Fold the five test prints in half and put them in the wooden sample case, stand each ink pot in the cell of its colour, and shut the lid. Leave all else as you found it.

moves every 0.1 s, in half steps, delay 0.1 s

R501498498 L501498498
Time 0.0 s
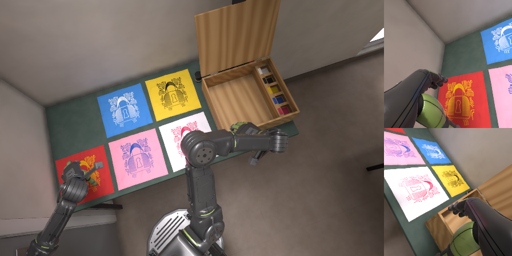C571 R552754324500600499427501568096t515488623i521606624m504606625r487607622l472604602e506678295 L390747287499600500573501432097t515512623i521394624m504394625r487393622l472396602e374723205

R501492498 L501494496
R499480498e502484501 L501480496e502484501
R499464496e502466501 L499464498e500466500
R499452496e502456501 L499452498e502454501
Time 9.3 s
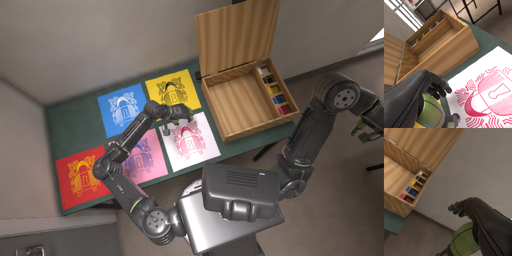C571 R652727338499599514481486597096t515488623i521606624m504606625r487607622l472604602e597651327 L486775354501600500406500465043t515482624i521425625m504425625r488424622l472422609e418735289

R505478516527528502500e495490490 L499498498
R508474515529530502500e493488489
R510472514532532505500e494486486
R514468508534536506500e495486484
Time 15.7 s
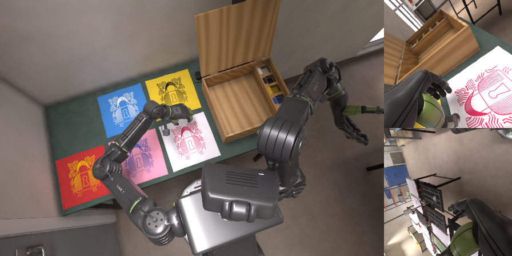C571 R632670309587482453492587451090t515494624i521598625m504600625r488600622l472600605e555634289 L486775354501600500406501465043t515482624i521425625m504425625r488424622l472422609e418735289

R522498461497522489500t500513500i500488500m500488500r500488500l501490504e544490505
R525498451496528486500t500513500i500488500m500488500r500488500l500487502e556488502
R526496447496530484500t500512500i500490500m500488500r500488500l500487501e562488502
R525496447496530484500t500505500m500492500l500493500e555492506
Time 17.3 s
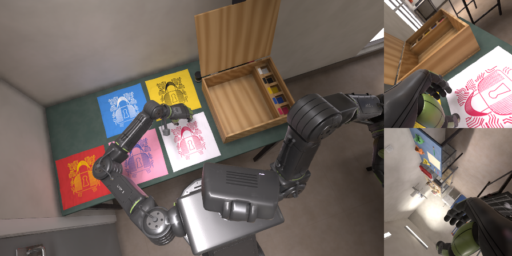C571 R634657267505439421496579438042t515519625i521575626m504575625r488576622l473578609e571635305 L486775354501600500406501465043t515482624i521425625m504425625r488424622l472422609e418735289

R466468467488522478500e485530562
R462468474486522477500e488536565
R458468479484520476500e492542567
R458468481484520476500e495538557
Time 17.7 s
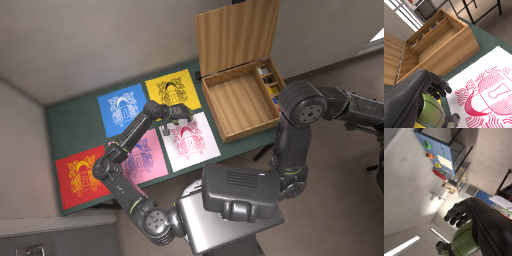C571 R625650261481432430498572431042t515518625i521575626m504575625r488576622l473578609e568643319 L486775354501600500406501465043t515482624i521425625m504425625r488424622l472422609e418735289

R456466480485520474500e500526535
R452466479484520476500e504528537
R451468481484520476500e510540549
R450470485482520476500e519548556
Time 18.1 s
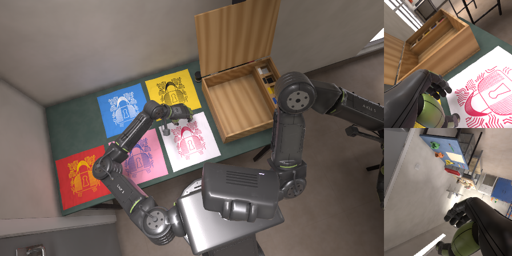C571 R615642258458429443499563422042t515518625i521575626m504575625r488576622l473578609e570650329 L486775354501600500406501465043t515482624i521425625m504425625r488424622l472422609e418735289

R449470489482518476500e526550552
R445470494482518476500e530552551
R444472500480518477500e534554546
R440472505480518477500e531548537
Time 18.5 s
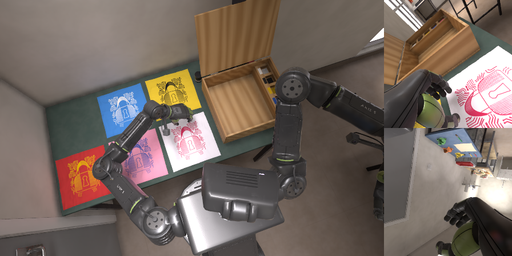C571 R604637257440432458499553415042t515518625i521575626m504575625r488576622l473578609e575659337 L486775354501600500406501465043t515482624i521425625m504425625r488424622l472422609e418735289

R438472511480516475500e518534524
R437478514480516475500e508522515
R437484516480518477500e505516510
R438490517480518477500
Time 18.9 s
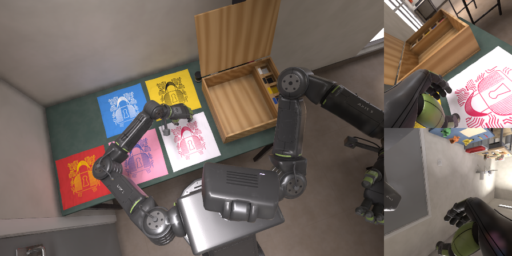C571 R588631261422440480495538408042t515518625i521575626m504575625r488576622l473578609e580667343 L486775354501600500406501465043t515482624i521425625m504425625r488424622l472422609e418735289

R438494519480516477500
R437496523480516477500
R437496529478516477500
R436496531478516477500
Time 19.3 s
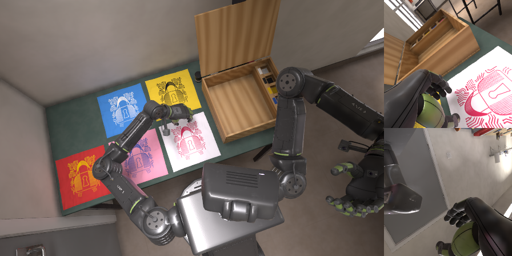C571 R576630266412452497489526404042t515518625i521575626m504575625r488576622l473578609e580670345 L486775354501600500406501465043t515482624i521425625m504425625r488424622l472422609e418735289

R436496533478516477500
R437498535478514477500
R439498536478514477500e491516508
R440502538479516479500e491516508
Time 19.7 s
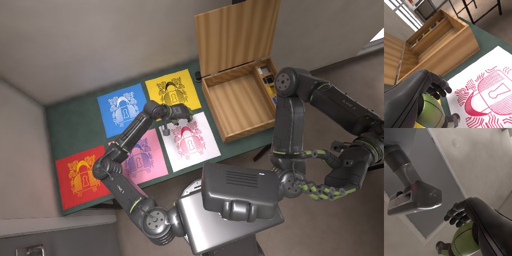C571 R561631275406469514482511402042t515518625i521575626m504575625r488576622l473578609e580675347 L486775354501600500406501465043t515482624i521425625m504425625r488424622l472422609e418735289

R442508539477516478500e495520509
R444516541477516478500
R443522543477514478500
R444528546477514478500
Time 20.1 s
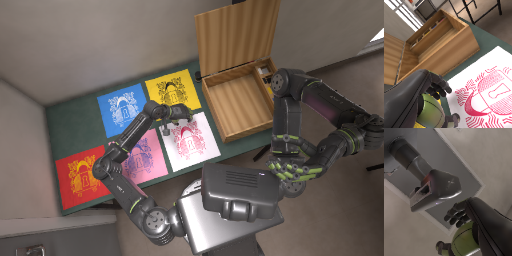C571 R548633285405490529471498404042t515518625i521575626m504575625r488576622l473578609e579679349 L486775354501600500406501465043t515482624i521425625m504425625r488424622l472422609e418735289

R447534544478514477500
R451536544478516477500
R453536544475516478500e493532508
R455538545475514478500
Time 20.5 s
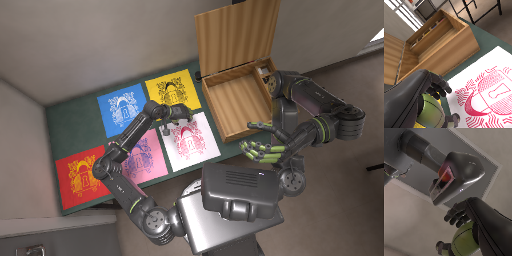C571 R535643298410515540458486410042t515518625i521575626m504575625r488576622l473578609e578688352 L486775354501600500406501465043t515482624i521425625m504425625r488424622l472422609e418735289

R455544545477514478500
R455550545477514478500
R459554544477514478500
R464556543477514478500
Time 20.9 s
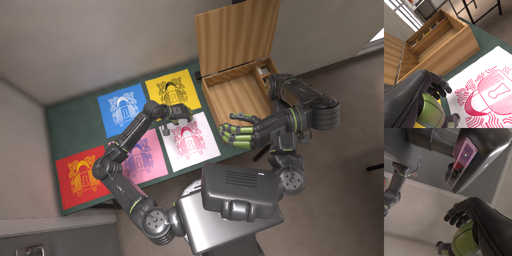C571 R526653307417535544447479418042t515518625i521575626m504575625r488576622l473578609e577694354 L486775354501600500406501465043t515482624i521425625m504425625r488424622l472422609e418735289

R469558541477516478500
R476562539476516476500
R480564538476514476500e503546503
R482568538477514478500e500552500
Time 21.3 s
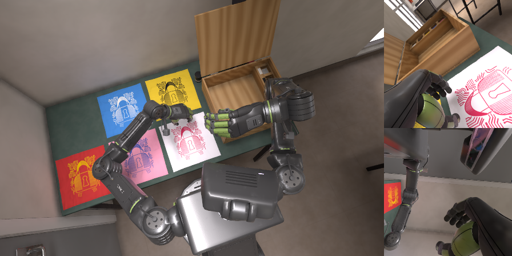C571 R519669318432559544433475430042t515518625i521575626m504575625r488576622l473578609e579706355 L486775354501600500406501465043t515482624i521425625m504425625r488424622l472422609e418735289

R483572537477514478500
R483576535477514478500
R486578531478514477500
R491580524476514476500
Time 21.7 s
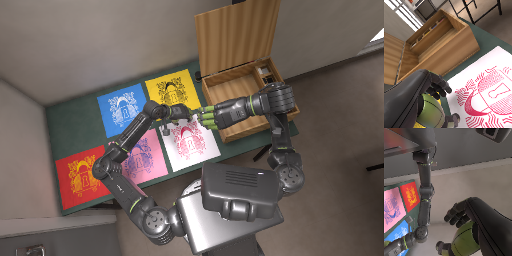C571 R516684326446575539423475441042t515518625i521575626m504575625r488576622l473578609e580715355 L486775354501600500406501465043t515482624i521425625m504425625r488424622l472422609e418735288

R492580519477514478500
R495582511477514478500e528542490
R498580506478514477500e538528491
R503582503478514477500
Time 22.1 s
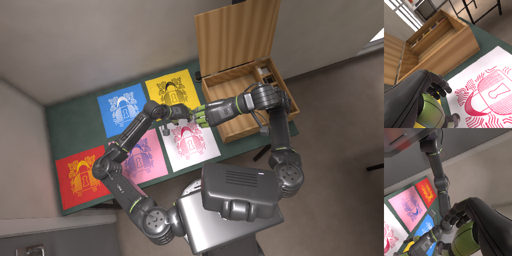C571 R514703330464589529414480453042t515518625i521575626m504575625r488576622l473578609e585725353 L486775354501600500406501465043t515482624i521425625m504425625r488424622l472422609e418735288

R510584503476514476500
R514584502476512476500
R516584503478512477500
R516578501481512480500
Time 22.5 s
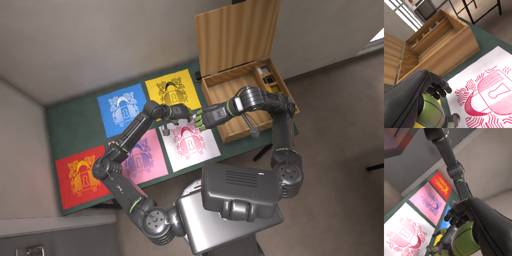C571 R517725331486598512406490467042t515518625i521575626m504575625r488576622l473578609e593736349 L486775354501600500406501465043t515482624i521425625m504425625r488424622l472422609e418735288

R517568499482510482500
R515550498488508486500
R509534497493506489500
R505516497
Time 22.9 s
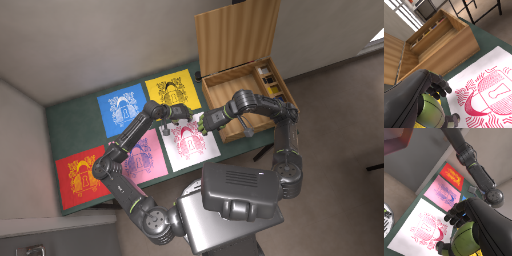C571 R521739331499600501403499474042t515518625i521575626m504575625r488576622l473578609e598742345 L486775354501600500406501465043t515482624i521425625m504425625r488424622l472422609e418735288

R502504499498500499500
hold
hold
hold
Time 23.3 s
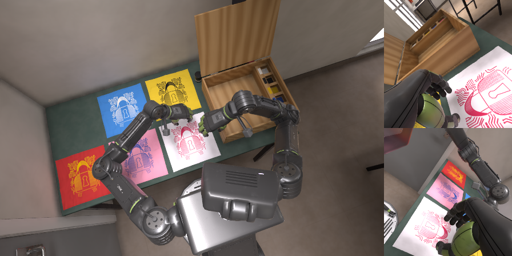C571 R522741331500600500403500475042t515518625i521575626m504575625r488576622l473578609e598742345 L486775354501600500406501465043t515482624i521425625m504425625r488424622l472422609e418735288

hold
R499496498
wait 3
R492506493
R483514488
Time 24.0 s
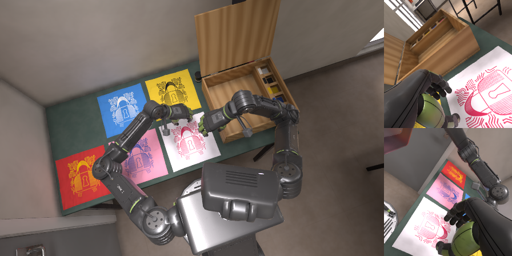C571 R521741331500600500403500475042t515518625i521575626m504575625r488576622l473578609e597743345 L486775354501600500406501465043t515482624i521425625m504425625r488424622l472422609e418735289

R474524482500498500500 L501500498
R465534477500496500500 L502500501
R460544473500496500500 L502502501
R458550475502496501500e467538484 L502504501
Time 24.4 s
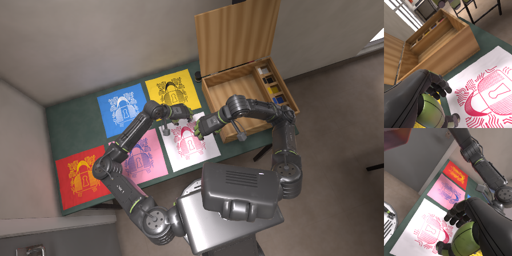C571 R515747327500600499404500473042t515518625i521575626m504575625r488576622l473578609e592747344 L486776354501600500406501465043t515482624i521425625m504425625r488424622l472422609e418735289

R459552475502494501500 L501506498499502502500
R463554476 L501508498
R470556481499496502500 L502510499
R474558484499494502500 L502510499
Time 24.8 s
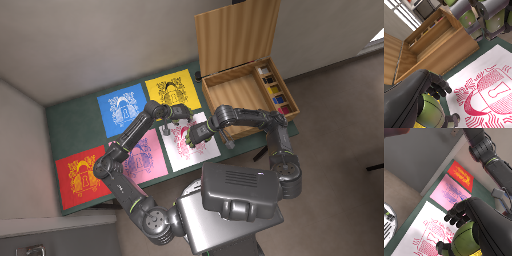C571 R506760322501600500405501470042t515518625i521575626m504575625r488576622l473578609e587755340 L486778354500600500406500466043t515482624i521425625m504425625r488424622l472422609e419736289

R477560487 L502512499
R482560490502496501500 L502514499
R486562492 L502520499
R487562494 L501526498
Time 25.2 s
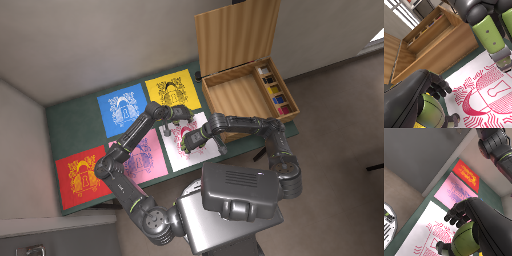C571 R502772320501600500406501467042t515518625i521575626m504575625r488576622l473578609e587760336 L487780354500600500406500466043t515482624i521425625m504425625r488424622l472422609e419737289

R491558495499500502500 L501530498e502508499
R495550496 L501528498
R499540498 L501522498
R501526498 L501516498
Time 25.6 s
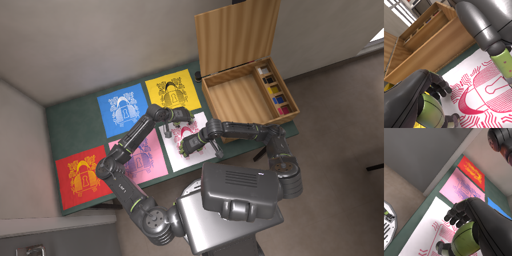C571 R499785319500600500406500466042t515518625i521575626m504575625r488576622l473578609e589765331 L487787354500600499406500466043t515482624i521425625m504425625r488424622l472422609e420739288

R501514498 L501508498
hold
hold
hold
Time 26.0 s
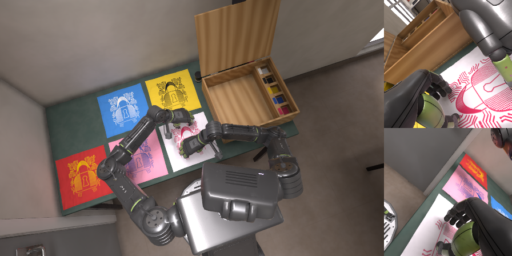C571 R499789319500600500406500466042t515518625i521575626m504575625r488576622l473578609e591766329 L486789354500600500406500466043t515482624i521425625m504425625r488424622l472422609e420740288

hold
hold
L504498499
hold
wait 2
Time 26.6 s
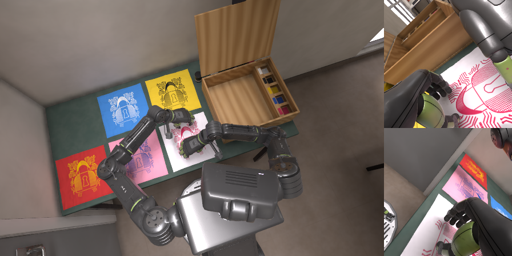C571 R499789319500600500406500466042t515518625i521575626m504575625r488576622l473578609e591766329 L487789355500600500406500466043t515482624i521425625m504425625r488424622l472422609e420740288

Re503490509
Re510470528
Re514452542
R502500499e514446544
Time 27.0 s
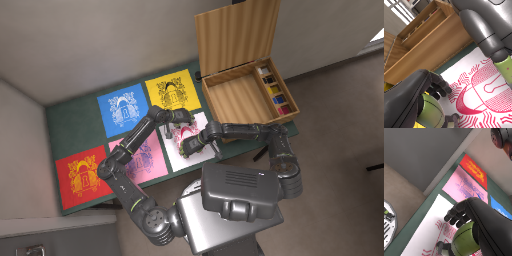C571 R499789319500600501406500466042t515518625i521575626m504575625r488576622l473578609e592760335 L487789354500600500406500466043t515482624i521425625m504425625r488424622l472422609e420740288

R503500497498500499500e510444543
R503500497e509444538 L501496498
Re504442535
R502498499e500450527
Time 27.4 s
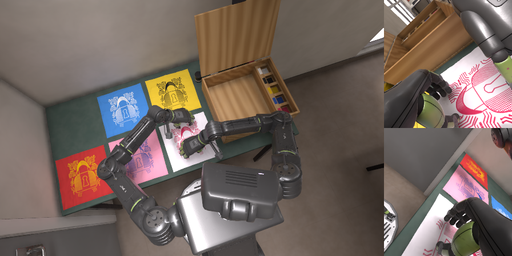C571 R499789319500600500406500466042t515518625i521575626m504575625r488576622l473578609e594748343 L487789355500600500406500466043t515482624i521425625m504425625r488424622l472422609e420740288

Re500472515
hold
hold
R501500498
R502502499 L501500498
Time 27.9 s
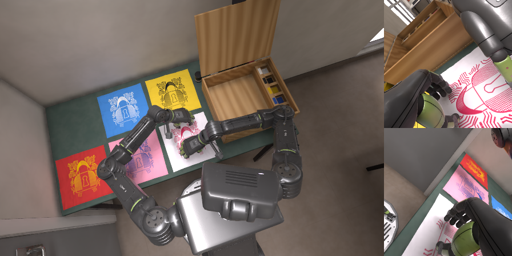C571 R499789319500600500406500466042t515518625i521575626m504575625r488576622l473578609e594744345 L487789355500600500406500466043t515482624i521425625m504425625r488424622l472422609e420740288

R502504499 L501504498
R502506501 L501506498
R502508501 L501508498
R502510499 L501508498502500501500
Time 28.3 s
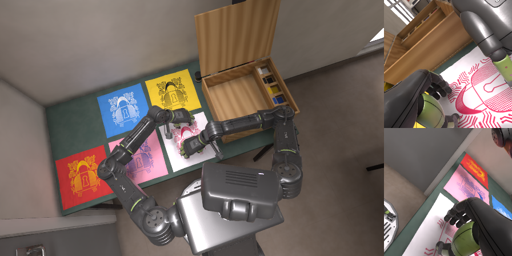C571 R500790320500600500406500466042t515518625i521575626m504575625r488576622l473578609e595745345 L487790355500600500406500466043t515482624i521425625m504425625r488424622l472422609e420741288

R502510499 L501508498
R502510501 L501508498
R502510501 L501508498
R502508501 L501508498
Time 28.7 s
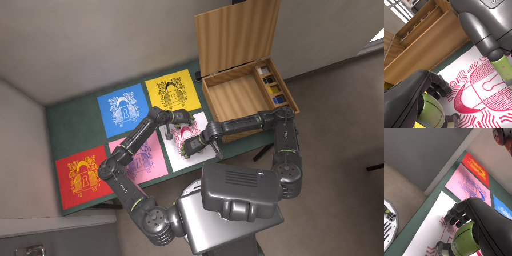C571 R500793320500600500406500466042t515518625i521575626m504575625r488576622l473578609e595746344 L487792355500600500406500466043t515482624i521425625m504425625r488424622l472422609e421742288

R502508501 L500508500
R502510501 L500508500
R502508499 L501508498
R502506499 L501506498
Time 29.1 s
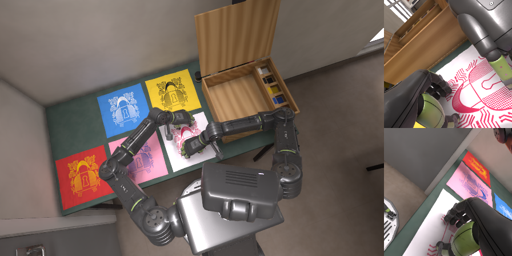C571 R500796320500600500406500466042t515518625i521575626m504575625r488576622l473578609e596747343 L487795355500600500406500466043t515482624i521425625m504425625r488424622l472422609e421743287

R502504499 L501504498
hold
hold
hold
